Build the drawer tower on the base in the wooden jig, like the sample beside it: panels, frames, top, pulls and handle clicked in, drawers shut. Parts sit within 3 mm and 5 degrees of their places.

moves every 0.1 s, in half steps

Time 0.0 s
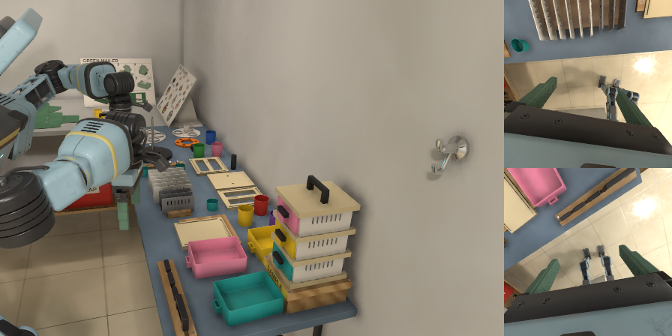C523 R436627469500600500504500400110e412584397 L400628575500600500505500400110e333581612

hold
R500492500e501510503 L500492500e496486499
R499476502501500498500e504518506 L500476500e493460495
R499458502e502514511 L500458500501500498500e489432489
R500446500e498506516 L500448500e488422487
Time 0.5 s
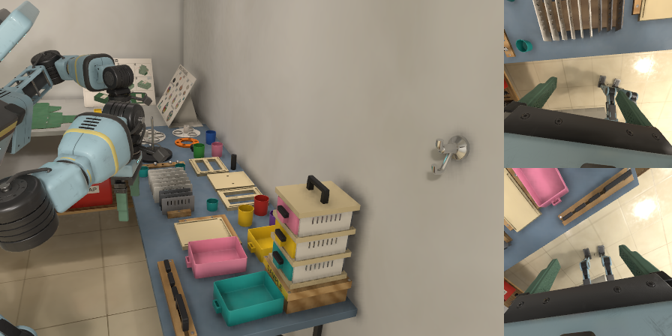C523 R436620469501600501504501400110e412586398 L400621575501600500505500400110e332572611

R500450500e496498516 L498452499e491428490
R500458500e492492514 L500460500e493432491
R500464500e490494515 L500464500e494430489
R500478500e488502515 L500474500e498432489
R500496500e488514515 L503492499499500502500e504448491
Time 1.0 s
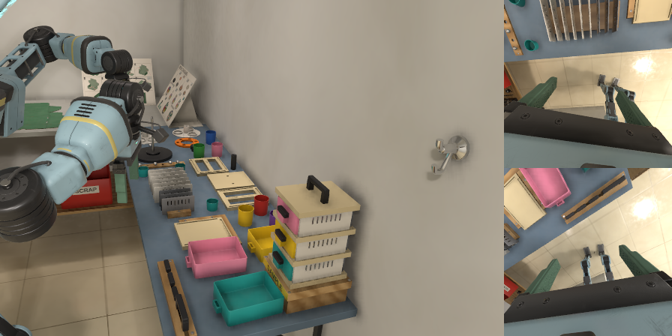C523 R436610469501600501504501400110e410585402 L400611575501600500505500400110e330553608

R502506501499500502500e494518510 L502504501e504476495
R502508501 L500506500
hold
hold
hold
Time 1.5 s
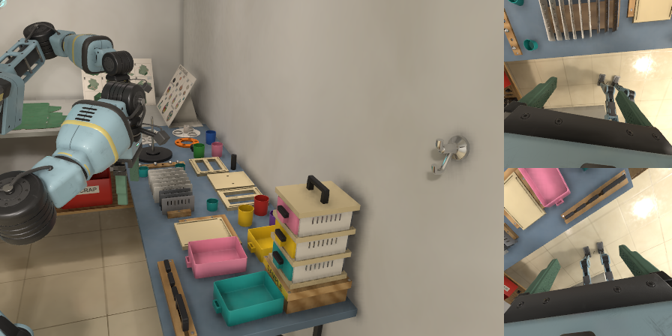C523 R436611469500600500504500400110e409588404 L400612575500600500505500400110e331550607

B505500503
B514501509
B526503516
B537505522
B547506528
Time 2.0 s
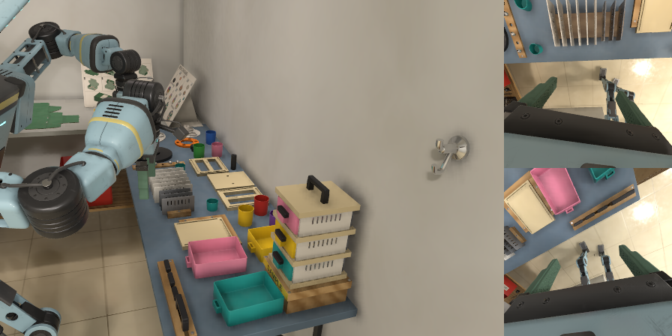C523 R448611478500600500510500400110e422588410 L407612582501600500510500401110e335550610

B555506533
B561507537
B564508539
B564509539
B563508538
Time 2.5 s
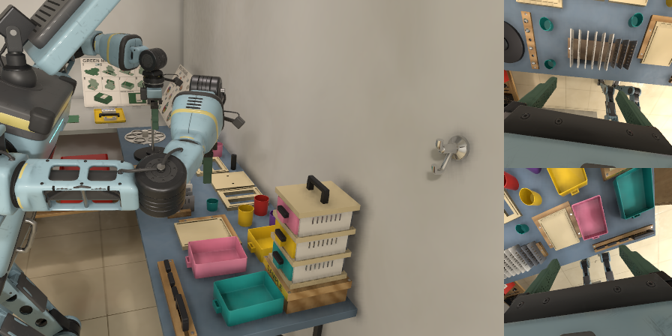C523 R479611505500600500524500403110e462587433 L423612602501600500524500403110e347550619

B560508537
B554507534
B546506529
B537504523
B527503516
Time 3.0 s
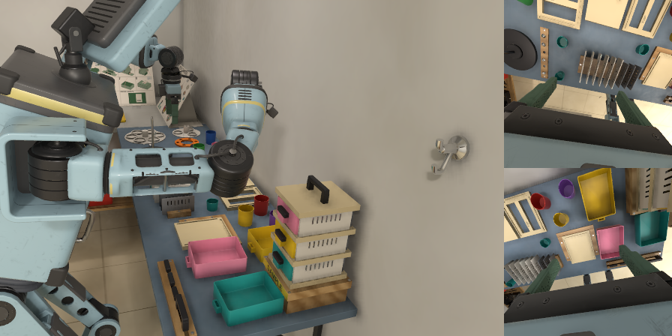C523 R500612529499600500534500406110e492587457 L434612619500600500535500406110e356550628

B516501509
hold
hold
hold
hold
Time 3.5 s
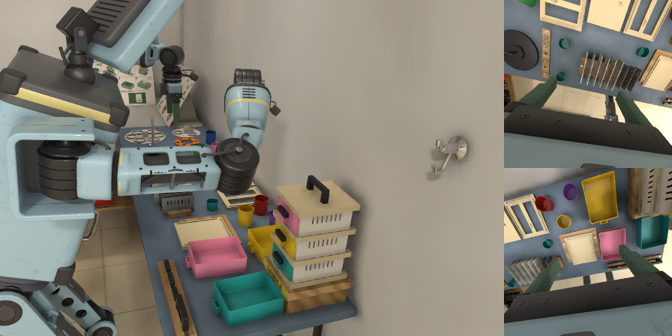C523 R500611530500600500535500406110e496587460 L434611620501600500536500407110e358550629

hold
hold
hold
hold
hold
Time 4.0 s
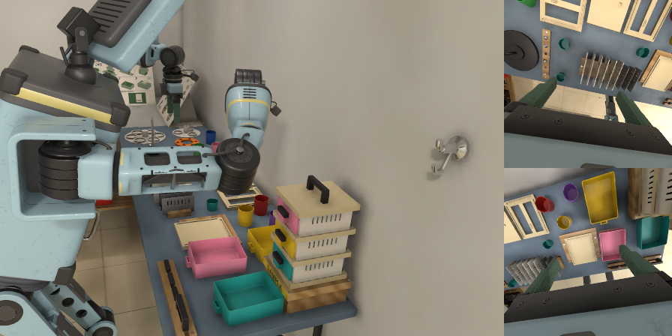C523 R501611530500600500535500406110e496587460 L434612620501600500536500407110e358550629

L496504505500498500500
L487512510500496500500
L477520515499494502500
L468530517499490502500
L464540516499488502500
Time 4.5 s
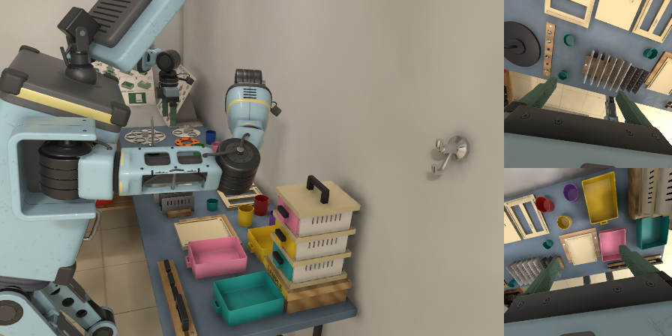C523 R501611530500600500535500406110e496587460 L429617624500600500542500409110e353556631

L463550512499488504500
L466558504499490504500
L474566494497492503500e479588511
L486568482497496503500e489598511
L496568471497500503500e503600508
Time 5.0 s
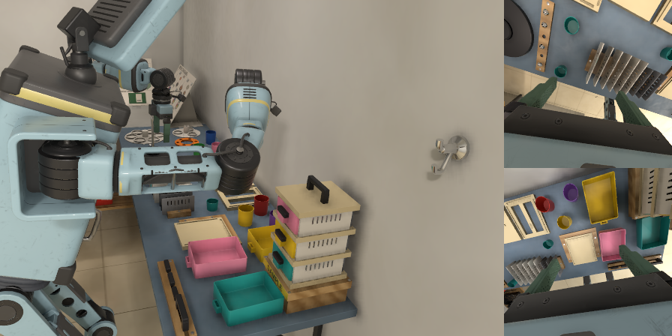C523 R501611531500600500535500406110e496588460 L422634622497600497547498412110e347578634

L509564461497502501500e518596505
L519558452500506500500e529590503
L531546448503510499500e542580501
L534538447501510498500e546572498
L534526451503510497500e546558497
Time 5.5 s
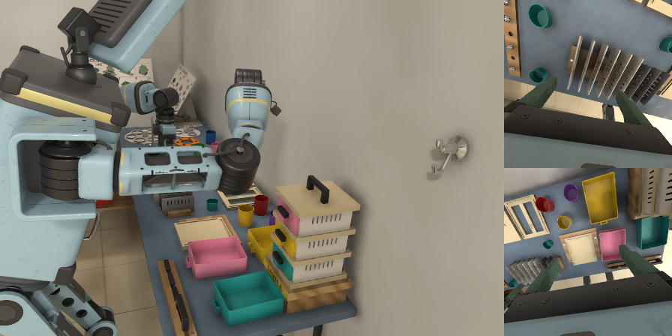C523 R501611530500600500535500406110e496587460 L429647609498600497541498409110e356601634

L530520456503510497500e543546495
L526512465504510495500e536532495
L518508475e525520497
L510504485501504498500
hold
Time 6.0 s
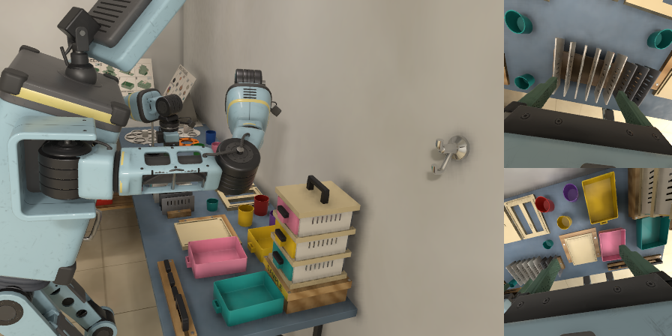C523 R501611530500600500535500406110e496587460 L434650602500600500535500406110e365609633

hold
R499502497 L501500498
R497508486e505498481 L505502487
R494516472500500500460e511492461 L512508468500500500460
R488530448500500500460e518486432 L522514442500500500460e550528492
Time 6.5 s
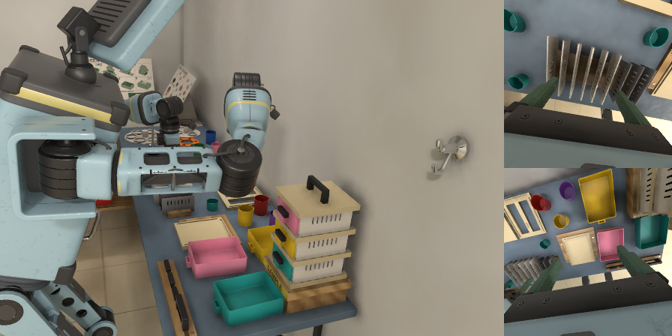C523 R500614526500600500535500406096e498587456 L436651597500600500535500406100e368612632

R483542427500500500460e518484408 L530520417500500500460e570526491
R479548415499500502460e512478397 L534522406500500500460e583526485
R476550411499500502474e506476397 L537524405498500499460e589520481
R476552411e500494401 L536526407498500499460e591518475
R478550412 L534522412498500499470e586512471
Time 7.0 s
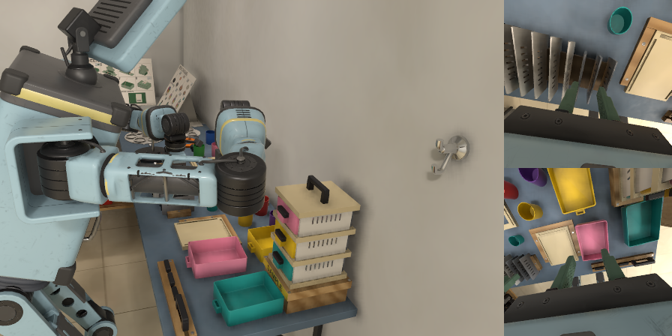C523 R494627503500600500535500406048e500583430 L445658572500600500535500406028e390619627

R478550412499500502500 L525514435e563508475
R478550412 L513510460e537508482
R476552413 L505506481e518502492
R478550414 L503502493500500500500e509492499
R479548417
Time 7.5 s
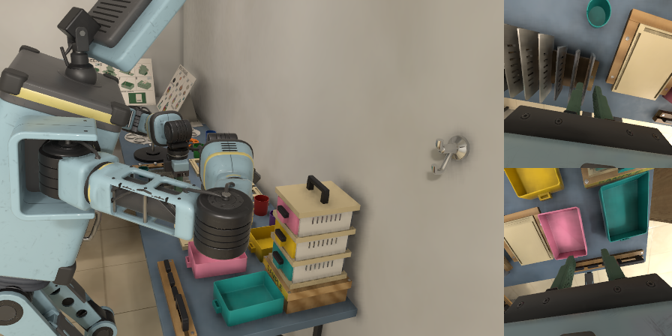C523 R487641479500600500535500406048e494590405 L448660564500600500535500406020e400619623

R481544422
R485534440
R489522461
R496510483
R500504496 L500500500
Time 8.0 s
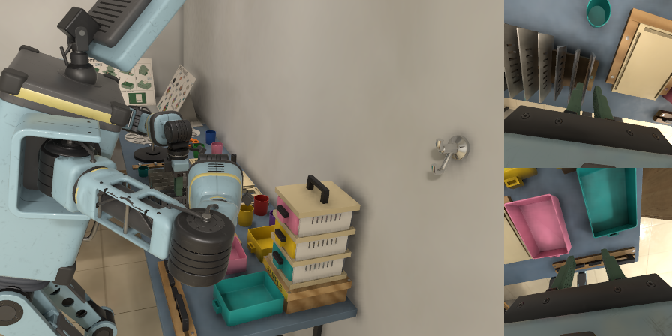C523 R484648468500600500535500406048e486592391 L448660564500600500535500406020e400619623

hold
hold
L499518502
L500538504502502501500
L499544504
L499540502
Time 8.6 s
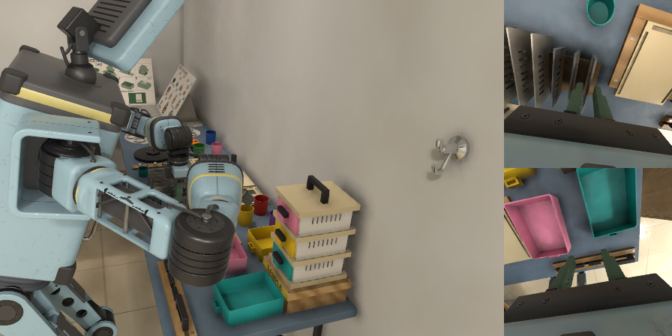C523 R484648468500600500535500406048e486592391 L448666565500600500534500406020e399621623

L500528500
hold
L500502500
L500500500500500500480
hold
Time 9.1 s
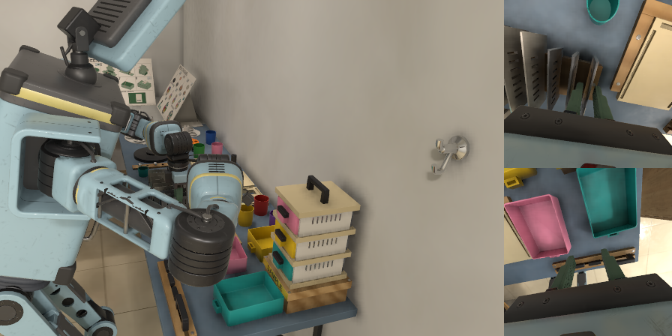C523 R484648468500600500535500406048e486592391 L448670565500600500534500406019e398623622

hold
hold
hold
hold
L500484500
L502468501
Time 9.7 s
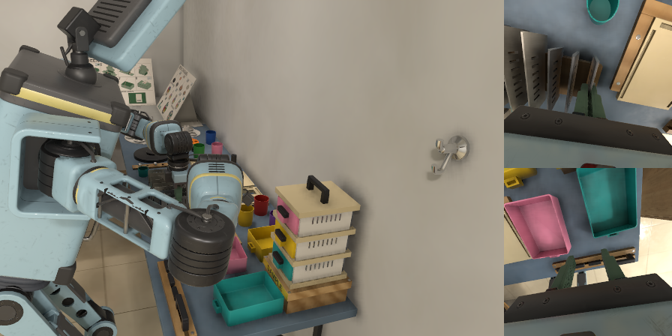C523 R484648468500600500535500406048e486592391 L448668565500600500534501406004e398622623

L508464497
L511472494500504500500
L514484491500514500500
L516492491500524500500
L522498487500532500500
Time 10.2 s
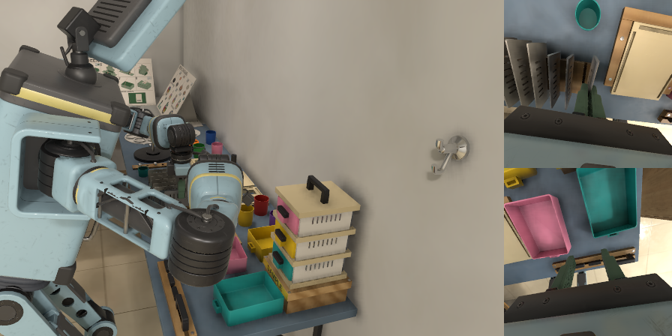C523 R484648468500600500535500406048e486592391 L451662563500600500525501403004e403620622

L530500484500536500500
L534500483500536500500
L535500481500536500500
L533500481500536500500
L533500481500536500500
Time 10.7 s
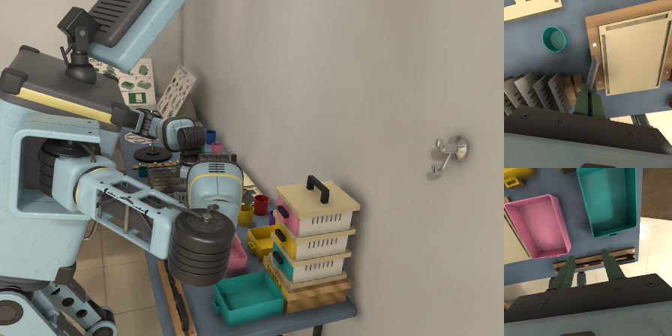C523 R484648468500600500535500406048e486592391 L460662558499600501491501400004e412620617

L533500481500536500500
L533500481500536500500
L533502481498538499500
L535500481499538497500
L534500483501536498500e532486483
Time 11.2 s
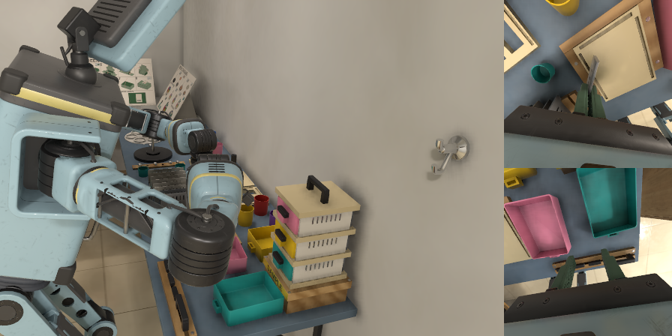C523 R484648468500600500535500406048e486592391 L469662553500600500457500410004e420618611

L532500483500536500500e533484481
L533500481500536500500
L535498481500536500500
L533500481500536500500
L533500481500536500500
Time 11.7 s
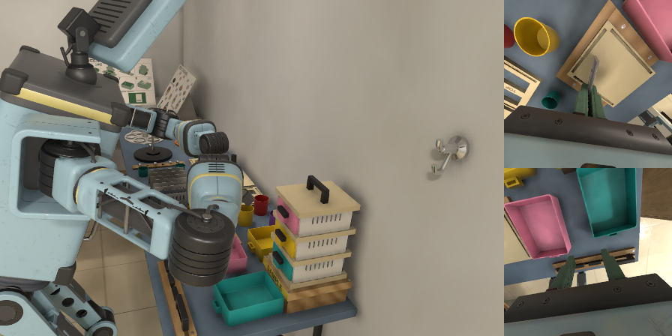C523 R484648468500600500535500406048e486593391 L478662548499600501429500430004e429615606

L533500481500536500500
L533500481498536499500
L532500483498536499500
L532500484500534500500
L524500488501524498500
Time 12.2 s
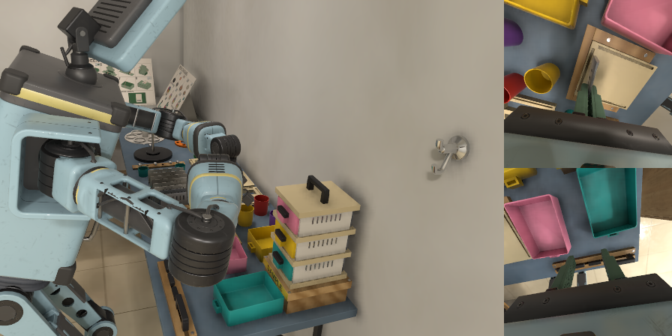C523 R484648468500600500535500406048e486593391 L487662543499600501409500458004e435613599

L514500492501514498500
L506500496500508500500
hold
L500500500500502500500
L500500500
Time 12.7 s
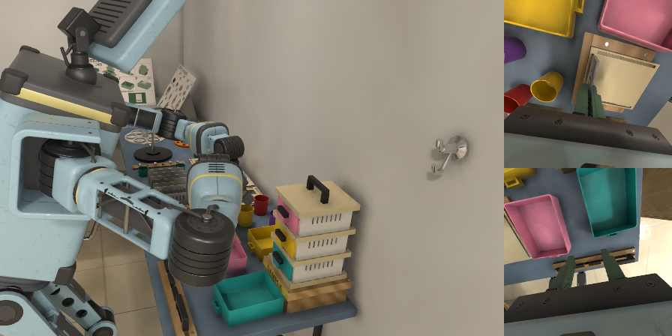C523 R484648468500600500535500406048e486593391 L489662542500600501406500465004e437612597

hold
hold
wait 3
L503512499
L504524500
L502530501
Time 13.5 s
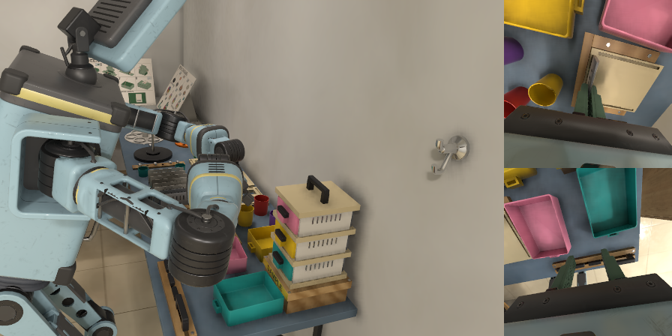C523 R484648468500600500535500406048e486593391 L490665542500600501406500465004e436613597

L502526501
L500524500
L501520498
L501518498
hold
